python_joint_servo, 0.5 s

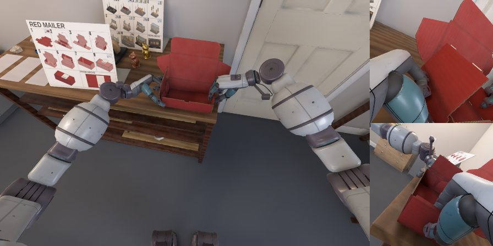R joints 60 39 -30 98 96 -68 -56, 694 -123 824, 6 37 -93, 13 92 38, 0, tips 22 46 152, 24 72 155, 9 56 79. L joints 48 37 -24 97 96 -45 12, 729 108 824, -13 -89 -43, -98 19 -10, 86, tips 24 17 150, 31 -45 86, 6 -134 155. Torso joints 407. Base. Camera 214 2 1344, 54 2 -84, 3 -100 0
right.servo_j([1.042, 0.689, -0.519, 1.718, 1.670, -1.185, -0.975])
right.gripper.move(0.000)
right.move_thumb(0.022, 0.046, 0.152)
right.move_index(0.024, 0.072, 0.155)
right.move_middle(0.009, 0.056, 0.079)
left.servo_j([0.846, 0.643, -0.413, 1.684, 1.680, -0.777, 0.205])
left.gripper.move(0.086)
left.move_thumb(0.024, 0.017, 0.150)
left.move_index(0.031, -0.045, 0.086)
left.move_middle(0.006, -0.134, 0.155)
torso.move(0.407)
base.move(0.000, 0.000, 0.000)

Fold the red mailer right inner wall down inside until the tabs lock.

right.servo_j([1.030, 0.679, -0.526, 1.692, 1.666, -1.181, -1.002])
right.move_thumb(0.022, 0.054, 0.150)
right.move_index(0.025, 0.064, 0.152)
right.move_middle(0.009, 0.055, 0.079)
left.servo_j([0.851, 0.641, -0.416, 1.678, 1.680, -0.781, 0.204])
left.gripper.move(0.090)
left.move_index(0.028, -0.050, 0.085)
left.move_middle(0.014, -0.140, 0.152)
